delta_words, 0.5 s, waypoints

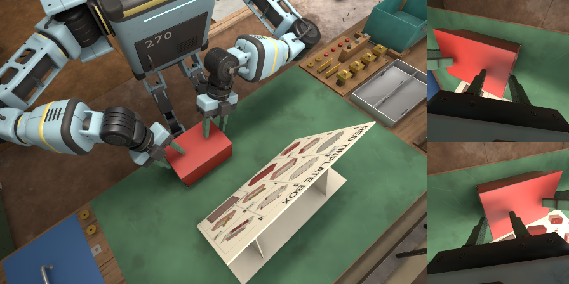R -180 632 322, 38 92 6, 71 -34 62, 49. L -61 635 412, -18 91 -37, 79 36 49, 50. Base. Camera 725, -8 86 50, 100 10 0

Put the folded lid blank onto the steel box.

R right 3 down 13 away 3 tipright 1 close 1 L left 3 down 12 near 1 tipnear 1 tipleft 1 close 1 B500500500
